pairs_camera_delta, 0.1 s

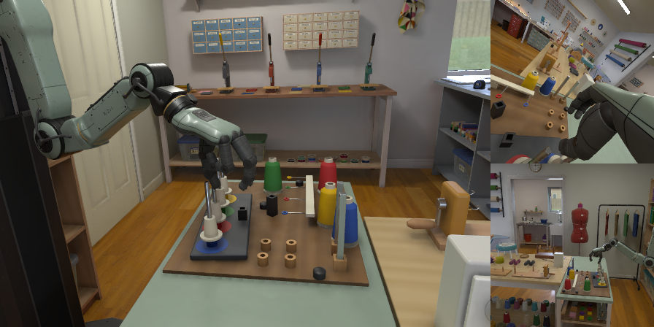R -31 35 726, 21 95 23, 85 -6 -53, 55, tips 19 19 149, 31 93 150, 8 93 150, -13 48 79. Camera 1282, -4 -95 -31

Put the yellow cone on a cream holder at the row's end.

position x=+50 y=-13 z=+13 rotation rx=+0.4 ry=-3.6 rz=-0.3 grip=+1 thumb thumb_x=+0 thumb_y=-1 thumb_z=+0 index index_x=+0 index_y=+0 index_z=+0 middle middle_x=+0 middle_y=+0 middle_z=+0 ring ring_x=+0 ring_y=+0 ring_z=+0
